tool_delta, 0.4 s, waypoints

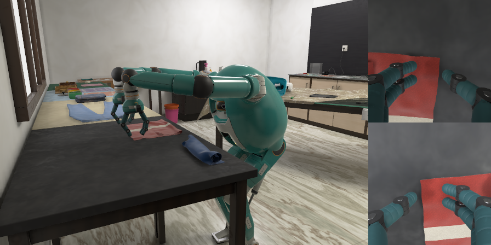R -315 315 1378, 4 100 2, 92 -4 40, 37, tips 0 -27 146, 12 26 146, -12 26 146. L -215 316 1147, 4 100 1, -91 4 -41, 37, tips 0 27 145, 12 -26 147, -12 -26 147. Base. Camera 1188, -1 24 97, 100 2 0

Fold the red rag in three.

R498501520500500501485t500512496i500492498m500492498 L498500520501500500484t500489497i500509498m500509498 B500500500
